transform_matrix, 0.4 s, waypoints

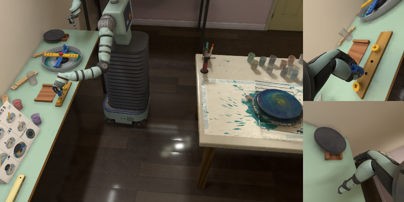R 474 -139 165, 0 1 -100, 71 -70 0, 81, tips 13 -10 103, 18 89 104, 3 90 105. L 314 632 76, 0 0 -100, -94 34 0, 20, tips 13 -23 104, 17 -55 105, 3 -55 105. Base. Camera -535 1916 1376, 10 -70 -71, -99 -14 0
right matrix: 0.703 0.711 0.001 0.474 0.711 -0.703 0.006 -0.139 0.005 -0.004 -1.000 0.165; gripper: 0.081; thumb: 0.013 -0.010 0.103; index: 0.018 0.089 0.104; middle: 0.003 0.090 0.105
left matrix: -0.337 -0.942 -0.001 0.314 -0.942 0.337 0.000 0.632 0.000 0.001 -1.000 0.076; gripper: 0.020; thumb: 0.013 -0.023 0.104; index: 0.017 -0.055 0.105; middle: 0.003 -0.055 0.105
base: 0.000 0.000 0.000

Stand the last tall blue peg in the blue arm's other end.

right matrix: 0.703 0.711 0.001 0.474 0.711 -0.703 0.006 -0.140 0.005 -0.004 -1.000 0.165
left matrix: -0.334 -0.943 0.003 0.322 -0.943 0.334 -0.005 0.614 0.004 -0.005 -1.000 0.160; gripper: 0.005; thumb: 0.015 -0.045 0.096; index: 0.017 -0.041 0.100; middle: 0.004 -0.047 0.102
base: 0.000 0.000 0.001
